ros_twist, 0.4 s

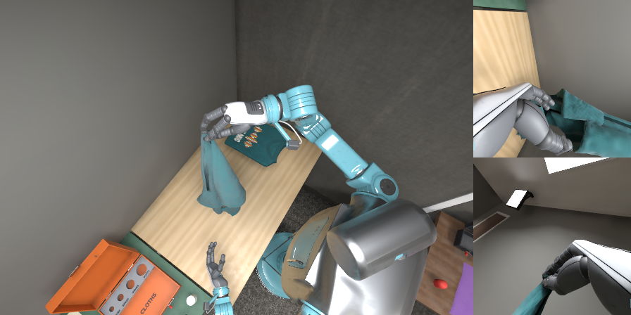R 489 18 920, 56 60 -58, 39 43 82, 0, tips 13 35 125, 21 48 125, 2 52 125. L 387 212 374, 27 -81 52, -75 16 64, 72, tips 15 -3 125, 21 -90 126, 4 -91 125. Base. Camera 279 205 1385, 25 -34 -91, -83 -55 -2

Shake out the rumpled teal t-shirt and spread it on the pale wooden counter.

right_twist: {linear: {x: 0.000, y: 0.000, z: 0.000}, angular: {x: 0.00, y: 0.00, z: 0.00}}
right_gripper: {position: 0.000}
right_thumb: {thumb_x: 0.000, thumb_y: 0.000, thumb_z: 0.000}
right_index: {index_x: 0.000, index_y: 0.000, index_z: 0.000}
right_middle: {middle_x: 0.000, middle_y: 0.000, middle_z: 0.000}
left_twist: {linear: {x: 0.010, y: -0.045, z: 0.003}, angular: {x: -0.50, y: 0.53, z: -0.07}}
left_gripper: {position: 0.073}
left_thumb: {thumb_x: 0.000, thumb_y: 0.000, thumb_z: 0.000}
left_index: {index_x: 0.000, index_y: 0.000, index_z: 0.000}
left_middle: {middle_x: 0.000, middle_y: 0.000, middle_z: 0.000}
cmd_vel: {linear: {x: 0.000, y: 0.000}, angular: {z: 0.000}}
